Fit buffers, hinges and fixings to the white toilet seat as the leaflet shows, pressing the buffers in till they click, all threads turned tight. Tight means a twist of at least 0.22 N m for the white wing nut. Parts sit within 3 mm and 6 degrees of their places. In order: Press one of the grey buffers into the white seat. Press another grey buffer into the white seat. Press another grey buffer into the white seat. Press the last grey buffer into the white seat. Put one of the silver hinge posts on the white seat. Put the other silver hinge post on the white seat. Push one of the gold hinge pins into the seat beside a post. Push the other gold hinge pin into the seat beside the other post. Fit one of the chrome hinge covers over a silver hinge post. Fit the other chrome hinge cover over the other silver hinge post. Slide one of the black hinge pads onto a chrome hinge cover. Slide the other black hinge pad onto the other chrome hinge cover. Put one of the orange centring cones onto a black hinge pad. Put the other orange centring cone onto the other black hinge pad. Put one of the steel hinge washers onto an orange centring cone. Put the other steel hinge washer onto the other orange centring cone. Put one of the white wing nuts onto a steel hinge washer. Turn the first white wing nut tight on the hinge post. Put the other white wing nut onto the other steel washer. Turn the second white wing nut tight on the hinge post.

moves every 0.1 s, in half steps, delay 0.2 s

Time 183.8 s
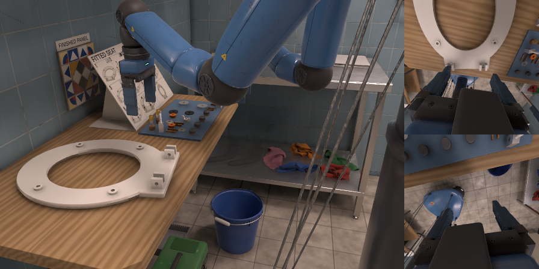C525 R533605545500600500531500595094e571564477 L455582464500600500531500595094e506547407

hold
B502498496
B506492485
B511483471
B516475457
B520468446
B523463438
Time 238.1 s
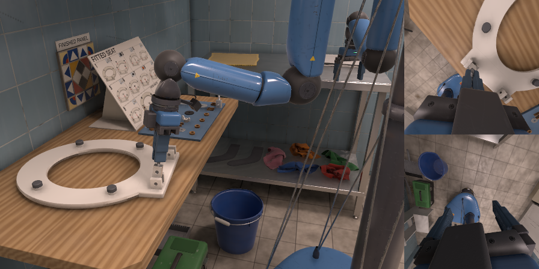C525 R647605598500600500599500512094e636564521 L467607438483598488457504590006e556564453

L499514492520500497500
L498514494512500498500
L497512497
L498510501
L500508500
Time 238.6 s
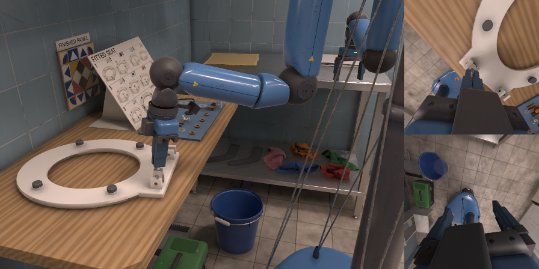C525 R647605598500600500599500512094e636564521 L467610437485599502458492590006e553564453

L502506499
L504502499
L504502499
L500502500499500496500
L496504501499500490500
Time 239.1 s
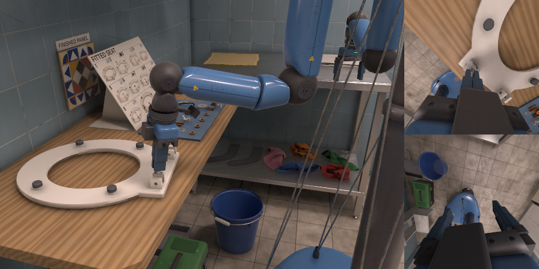C525 R647605598500600500599500512094e636564521 L467612436485599502458492590006e554564453

L492506501498500482500
L490506501497500480500
L494502500498500488500
L498502501501500496500
hold
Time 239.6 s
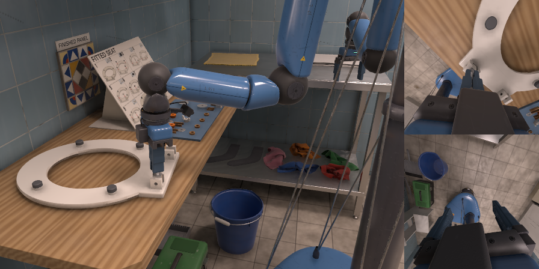C525 R647605598500600500599500512094e636564521 L466614437498600499457500590006e545564451

hold
hold
hold
L500502500500500500518
hold
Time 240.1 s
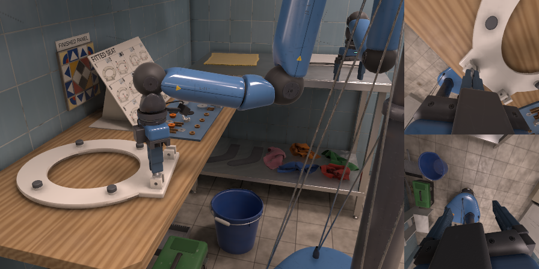C525 R647605598500600500599500512094e636564521 L466614437499600500457500590006e544564451

hold
hold
L500494500
L500474500
L503458508500502500508
L511460538500510500500
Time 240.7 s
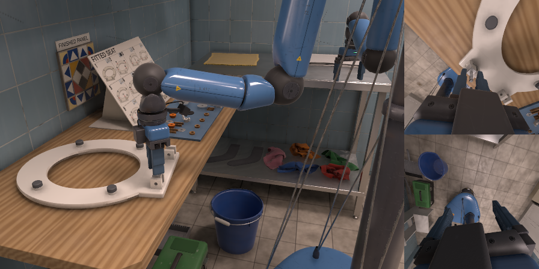C525 R647605598500600500599500512094e636564521 L466612437499600500457500590024e544564451

L523472572500520500500
L530486591500524500500
L532496599500526500500
L533498601502526499500
L530498600502526499500
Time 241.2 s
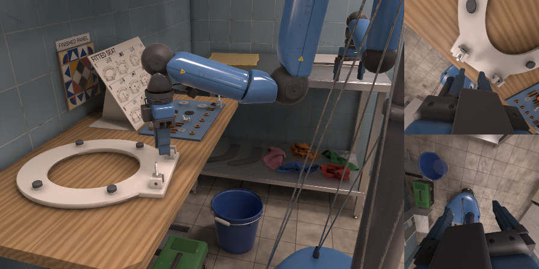C525 R647605598500600500599500512094e636564521 L472605456498600499474500597032e551564453

L530500600501526497500
L531500601501526497500
L531500601500528500500
L531498601500528500500
L531498601502526499500
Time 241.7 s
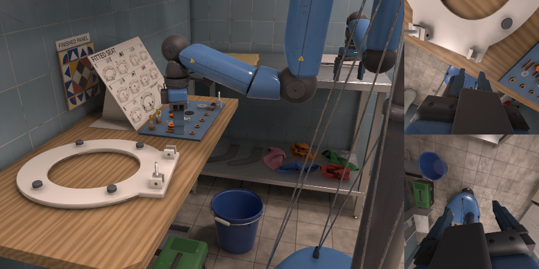C525 R647605598500600500599500512094e636564521 L480605481499600499496501600032e553564454

L531498601502526499500
L531500601502526499500
L529500602502526499500
L529502602502528499500
L529502602502528499500
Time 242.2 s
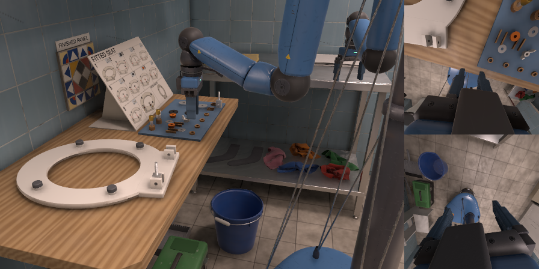C525 R647605598500600500599500512094e636564521 L489604509499600499522501598032e548564460

L531504601502526499500
L532504603502526499500
L531504601502526499500
L531502601500526500500
L531502601500526500500
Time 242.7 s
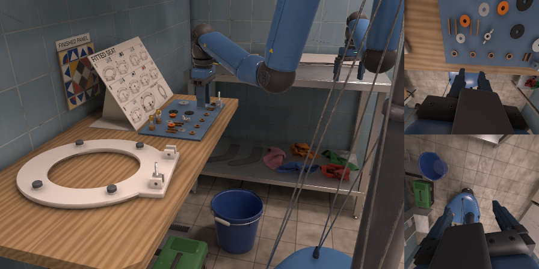C525 R647605598500600500599500512094e636564521 L498605537499600500546500589032e542561474

L529504602502526499500
L530504600502528499500
L530502598502526499500
L528502594502524499500
L526502586500524500500
